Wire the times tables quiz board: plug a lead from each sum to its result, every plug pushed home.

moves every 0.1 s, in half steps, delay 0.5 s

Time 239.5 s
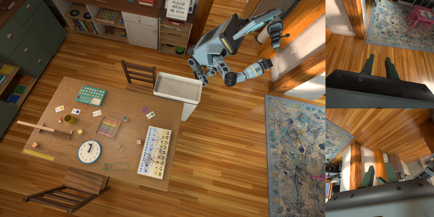C570 R748765468545571555422500563032e655748412 L804765512567571477468500405032e786736598

B456489505
B453489506
B451488506
B448487507
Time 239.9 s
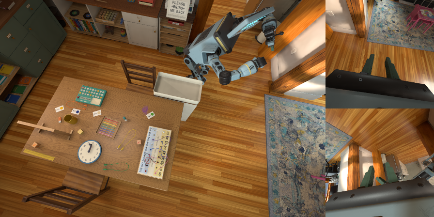C570 R736765473544571556422500562032e644748416 L790765517567571478469500405032e773736603

B446486507
B444486507
B441486507
B439485508
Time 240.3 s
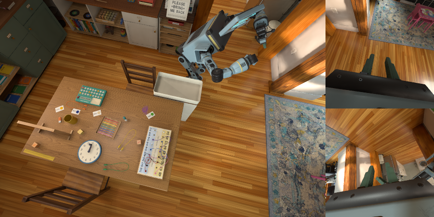C570 R718765480543571556421500561032e627748422 L772765526568571479471500404032e754736611

B437484508
B435484508
B434484509
B432483509
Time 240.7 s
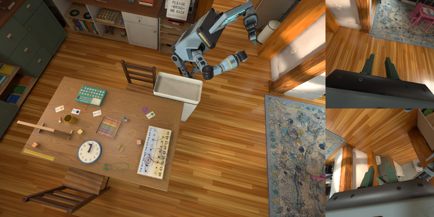C570 R699765487542571557419500559032e607748428 L752765534568571480472500404032e730736620

B431482509
B430482509
B428482509
B427482509
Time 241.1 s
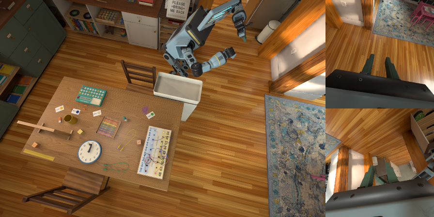C570 R671765497540571558418500557032e584748435 L723765545568571482475500403032e701736630

B427482509
B426482509
B425481510
B425481510
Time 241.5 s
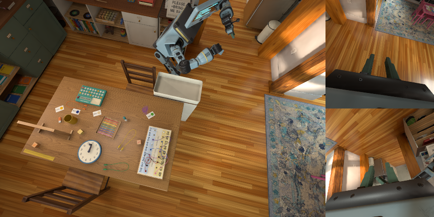C570 R643765507539571559416500555032e558748441 L693765556569571484478500403032e670736639

B425481510
B425481509
B425481509
B425482509
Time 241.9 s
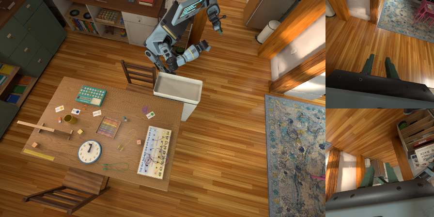C570 R617765515537571560415500553032e530748448 L666765565569571486480500402032e637736649

B426482510
B426481510
B427481509
B428482509
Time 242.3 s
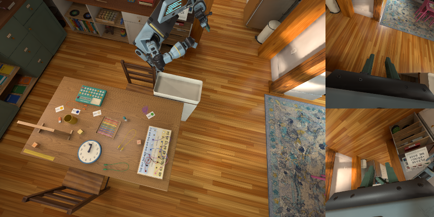C570 R582765524535571561413500550032e501748454 L629765576570571488483500401032e602736658

B429483509
B430483509
B432483509
B434483509
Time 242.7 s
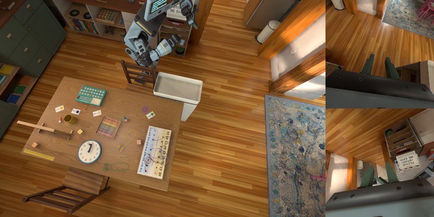C570 R551765532534571562412500547032e472748459 L597765585570571490486500401032e567736666

B435484508
B436484508
B438485508
B441485507
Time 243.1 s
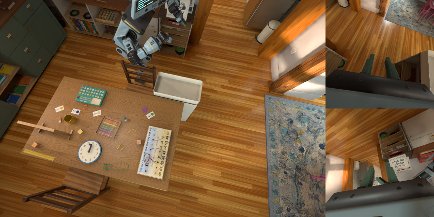C570 R522765538532571563411500545032e444748463 L566765592570571492489500401032e534736673

B443486507
B445486507
B447487507
B450488506
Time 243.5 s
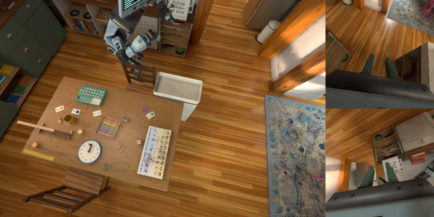C570 R495765543530571564410500543032e419748466 L538765598570571494491500400032e503736678

B453488506
B456489506
B458490505
B461491505
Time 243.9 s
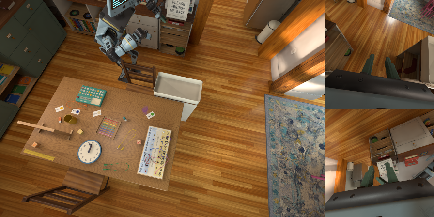C570 R471765546529571565409500541032e397748468 L513765603571571495493500400032e476736682

B464491505
B467492504
B470492503
B474493503
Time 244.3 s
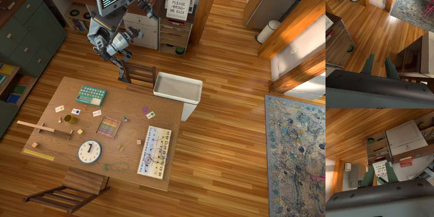C570 R451765549528571565408500539032e378748470 L492765606571571497495500400032e453736684

B477494503
B480496503
B483496502
B487497502
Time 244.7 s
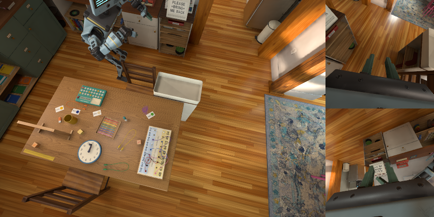C570 R437765551527571565408500538032e364748471 L477765608571571497496500400032e436736686

B491498501
B494499501
hold
hold
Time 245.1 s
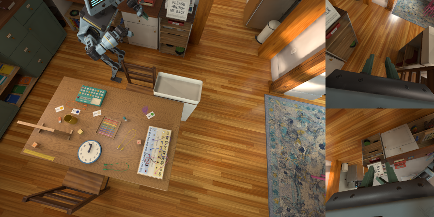C570 R427765552526571566407500537032e354748471 L467765610571571498497500400032e425736687

hold
hold
B500499497
B502496491
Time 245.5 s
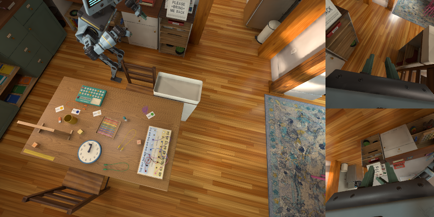C570 R424765552526571566407500537032e350748471 L463765610571571498497500400032e420736688

B504492483
B506489475
B507486468
B508483461
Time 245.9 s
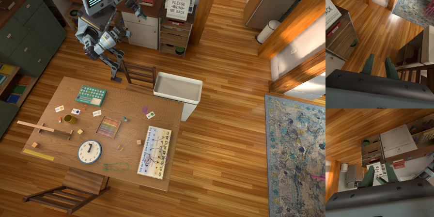C570 R424765552526571566407500537032e350748471 L463765610571571498497500400032e420736688

B510480454
B511477447
B512474442
B513471436
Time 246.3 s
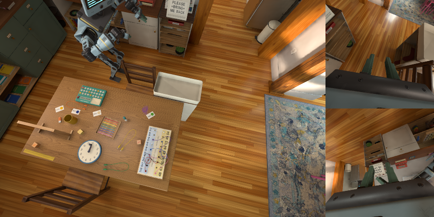C570 R422765544529571564409500541032e344748467 L464765601570571495493500400032e424736680

B514469431
B515467427
B516466424
B516465421
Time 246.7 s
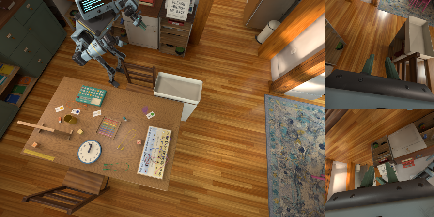C570 R412765517539571559416500555032e327748455 L463765567569571484477500403032e434736655

B516464418
B516462416
B516462415
B517462415
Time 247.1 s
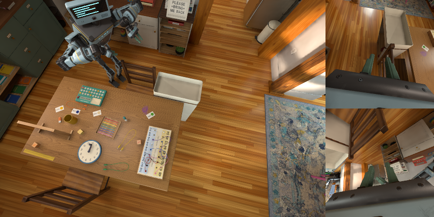C570 R396765489549571551428500569032e297748441 L454765528565571472460500408032e443736616

B517463416
B517463418
B516464420
B515465422
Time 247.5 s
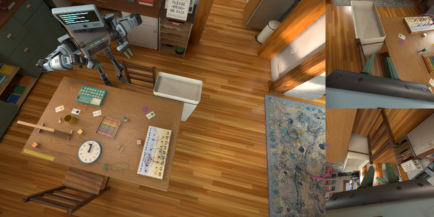C570 R362765452561571536449500586032e259748433 L429765473555571455437500423032e443736568

B515467425
B514468429
B513471434
B513473439
